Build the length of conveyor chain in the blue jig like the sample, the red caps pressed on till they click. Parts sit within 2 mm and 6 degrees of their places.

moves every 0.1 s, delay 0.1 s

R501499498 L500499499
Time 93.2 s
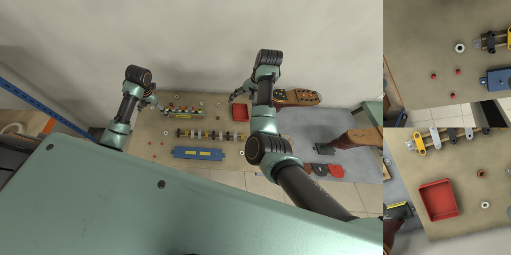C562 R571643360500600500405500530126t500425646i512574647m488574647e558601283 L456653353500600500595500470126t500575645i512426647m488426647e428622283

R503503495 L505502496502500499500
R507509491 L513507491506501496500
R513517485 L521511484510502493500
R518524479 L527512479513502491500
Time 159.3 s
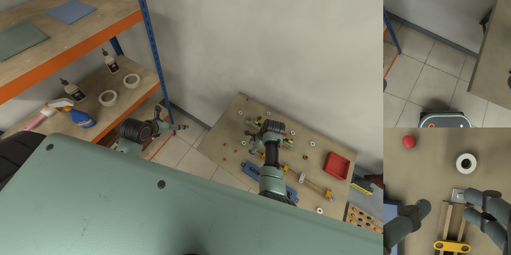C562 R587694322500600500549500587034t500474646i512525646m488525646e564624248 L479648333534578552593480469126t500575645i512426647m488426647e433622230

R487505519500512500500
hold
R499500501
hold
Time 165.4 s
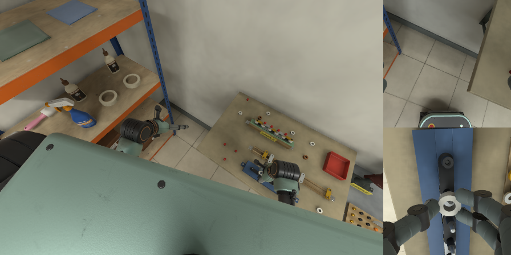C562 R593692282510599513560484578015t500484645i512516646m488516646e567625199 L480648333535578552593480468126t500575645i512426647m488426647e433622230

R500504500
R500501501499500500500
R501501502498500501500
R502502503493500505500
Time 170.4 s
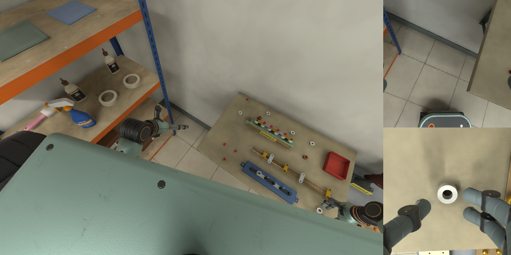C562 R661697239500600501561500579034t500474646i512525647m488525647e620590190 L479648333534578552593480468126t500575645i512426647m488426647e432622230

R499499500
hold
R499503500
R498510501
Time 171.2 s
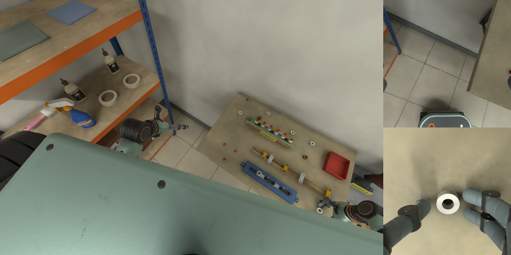C562 R660702239500600500561500579034t500474646i512525647m488525647e617596192 L479648333534578552593480468126t500575645i512426647m488426647e432622230

Ri500501500
Rt500500499
Rt500506500i500495500m500495500
hold
R499500499t500505500i500495500m500495500
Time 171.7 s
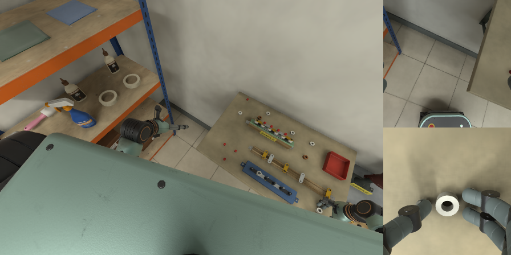C562 R661703239500600500561500579027t500477646i512522647m488522647e617597193 L479648333534578552593480468126t500575645i512426647m488426647e432622230

Rt500506500i500495500m500495500
Rt500506500i500495500m500495500
Rt500506500i500495500m500495500
Rt500501500i500495500m500495500
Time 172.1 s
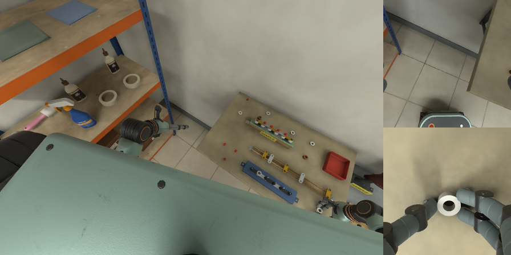C562 R661703239500600499561501579018t500482646i512517647m488517647e617597193 L479648333535578552593480468126t500575645i512426647m488426647e433622230

Rt500503498i500498499m500498499
Rt500507497i500496498m500497498
Rt500509497m500496498
hold
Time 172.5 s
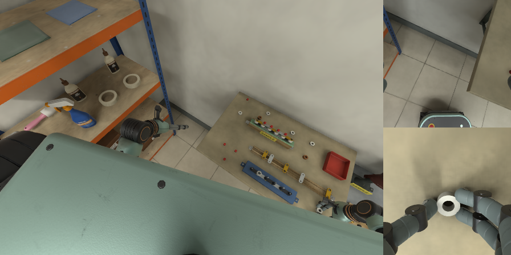C562 R661703239500600499561500579017t500482645i512516646m488516646e617597193 L479648333534578552593480468126t500575645i512426647m488426647e432622230

Ri500496499
Rt500507498
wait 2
R499497500
R497493501
R485485508
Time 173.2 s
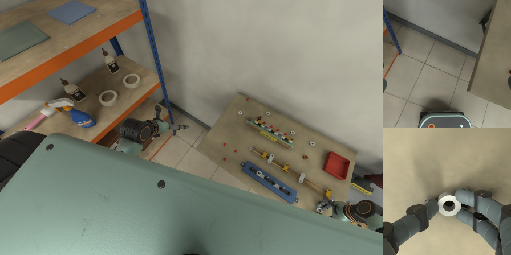C562 R660702239500600499561500580016t500483645i512517647m488517646e617596192 L479648333534578552593480468126t500575645i512426647m488426647e432622230

R470479515501500500500
R459474520
R456474521
R455478523
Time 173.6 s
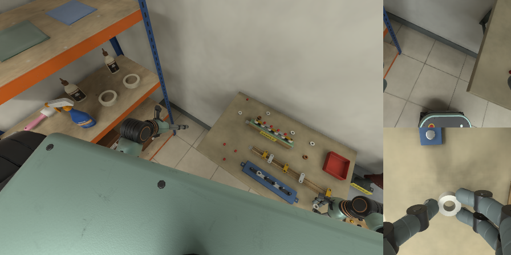C562 R648694246500600500561499580016t500483645i512517647m488517646e619589187 L479648333534578552593480468126t500575645i512426647m488426647e432622231

R455485524501500500500
R464494518
R474499513
R486500507500500500500
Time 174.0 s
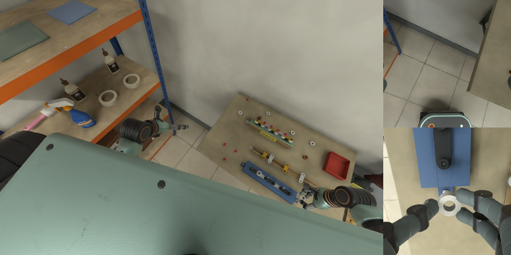C562 R633689254501600501561499580016t500483645i512517647m488517646e615593185 L479648333534578552593480468126t500575645i512426647m488426647e432622230

hold
R499499500
hold
hold
hold
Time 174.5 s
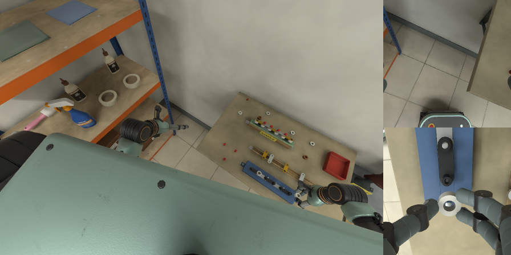C562 R631689255501600501561499580016t500483645i512517647m488517646e614595186 L479648333534578552593480468126t500575645i512426647m488426647e432622230

R498499500
hold
R498499500
Rt500506498i500494498
hold
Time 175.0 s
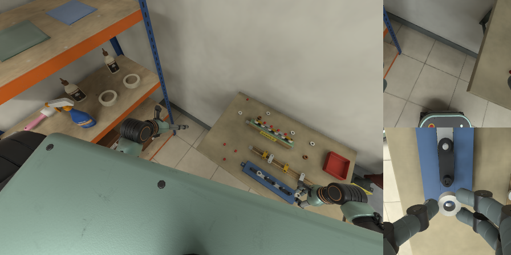C562 R630689256501600501561499580016t500483645i512517647m488517646e614595186 L479648333534578552593480468126t500575645i512426647m488426647e432622230

hold
R495500500503500498500
R491501502507500495500
R488500502509500494500
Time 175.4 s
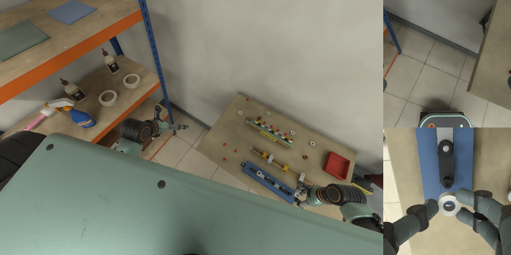C562 R629690256502600504560496580016t500483645i512517646m488517646e614595185 L479648333534578552593480468126t500575645i512426647m488426647e432622230

R488500502509500494500
R493503501
R497506501502500499500
R499508501
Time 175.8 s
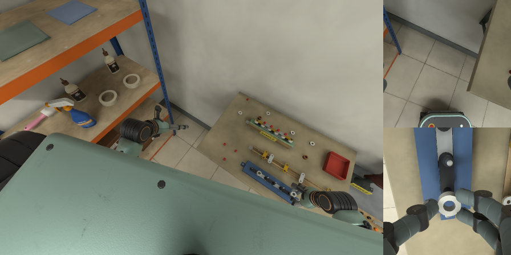C562 R626691257509599513560484579016t500483645i512517646m488517646e611595181 L479648333534578552593480468126t500575645i512426647m488426647e433622231

R500508500
R500507499
R499504500
R500502501
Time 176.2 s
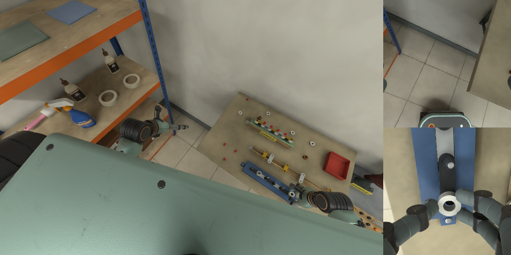C562 R626694257509599513560484579016t500483645i512517646m488517646e608597181 L479648333534578552593480468126t500575645i512426647m488426647e432622230

R501500502498500501500
R502501503493500505500
R502502503489500508500
R501502502491500506500
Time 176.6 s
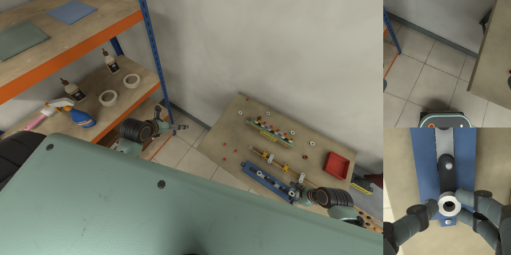C562 R627695258503600505560494579016t500483645i512516646m488516646e608602186 L479648333534578552593480468126t500575645i512426647m488426647e433622231

hold
hold
hold
hold
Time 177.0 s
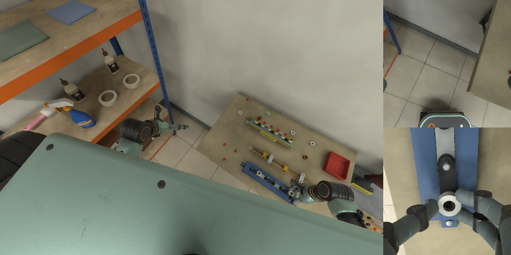C562 R627695258501600502560498580016t500483645i512516646m488516646e607603187 L479648333534578552593480468126t500575645i512426647m488426647e432622230

hold
R499503500
R499506500
R499506499
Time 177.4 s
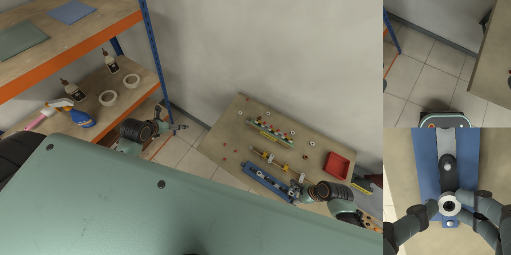C562 R627697258501600502560498580016t500483645i512516646m488516646e606604188 L479648333534578552593480468126t500575645i512426647m488426647e432622230

R499503499t500505499i500496499m500496499
R499501500t500502500i500499500m500499500
R499500500t500499500i500501500m500501500
Rt500498500i500502500m500502500
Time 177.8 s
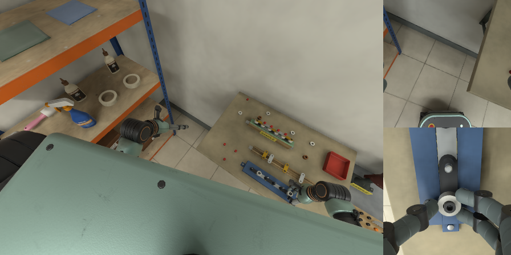C562 R627698258501600502560498580017t500483646i512517647m488517647e605605188 L479648333534578552593480468126t500575645i512426647m488426647e432622230

Rt500497500i500503500m500503500
Rt500496500i500504500m500505500
Rt500494500i500505500m500505500
Rm500504500
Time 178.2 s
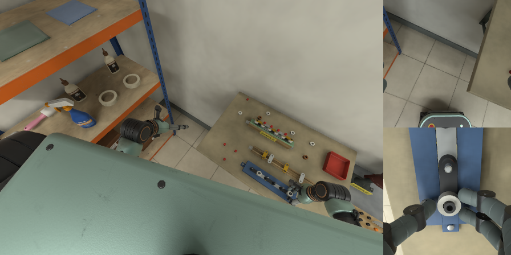C562 R627698258501600502560498580025t500479646i512520647m488521647e605605188 L479648333534578552593480468126t500575645i512426647m488426647e432622230

hold
hold
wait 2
R499488500
R499477500
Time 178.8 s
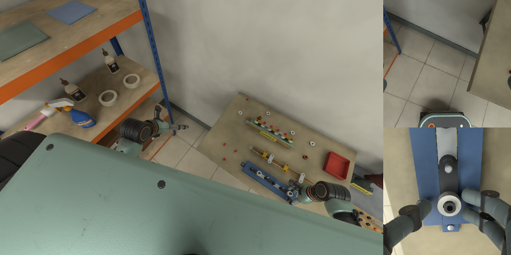C562 R627698258501600502561498580032t500475646i512523647m488524647e606604188 L479648333534578552593480468126t500575645i512426647m488426647e432622230

R500473499
R499476499
R499485500
R499494500
